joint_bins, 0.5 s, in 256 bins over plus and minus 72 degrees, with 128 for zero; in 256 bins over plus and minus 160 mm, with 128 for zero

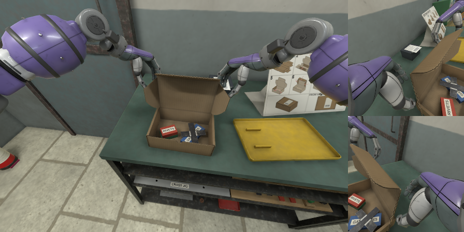R joints 101 42 -63 88 89 -67 15, 582 -95 194, -18 29 -94, 85 53 0, 48, tips 15 15 124, 21 78 125, 4 79 125, -13 78 122. L joints 105 51 -69 86 99 -64 6, 580 168 195, -18 -29 -94, -85 52 0, 47, tips 15 -16 125, 21 -78 126, 4 -78 125, -12 -79 122. Torso joints 432. Base. Head 10 46. Camera 165 13 466, 69 12 -72, 17 -99 0

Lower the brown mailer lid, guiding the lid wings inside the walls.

127 127 126 143 116 132 147 122 128 127 128 128 128 128 128 128 128 128 128 128 130 130 122 146 118 137 148 122 128 128 128 128 128 128 128 128 128 128 128 128 127 128 128 128 128 128
